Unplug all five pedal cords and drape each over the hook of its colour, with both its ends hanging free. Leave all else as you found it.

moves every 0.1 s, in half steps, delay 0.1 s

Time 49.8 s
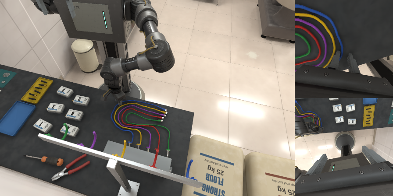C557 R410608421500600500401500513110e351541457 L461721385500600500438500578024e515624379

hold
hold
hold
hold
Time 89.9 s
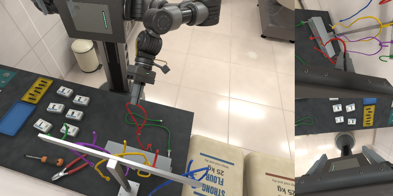C557 R410608421500600500401500513110e351541457 L491634328478559422442428462005e559596413

L520426431477486531500
L520430429475488532500e506516499
L519434423475490532500e501516493
L519438418475492532500e495518485
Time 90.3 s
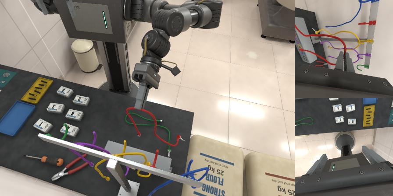C557 R410608421500600500401500513110e351541457 L495619314476541412463412469005e561599413

L516444413479492530500
L515450411480494527500
L512462417483496521500
L511478424489498514500
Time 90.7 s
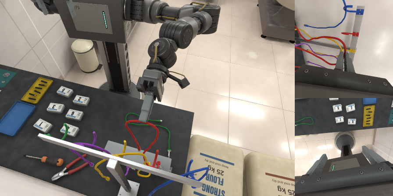C557 R410608421500600500401500513110e351540457 L499607296474523406484403481005e558602408

L506488433
L504498438
L503508445
L503520450
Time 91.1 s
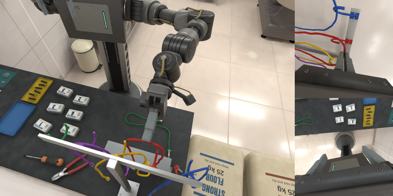C557 R410608421500600500401500513110e351540457 L501604282474516405490402486005e551604401

L503538465e483516482
L501552484e498522492
L501550497e506522499
L501534502
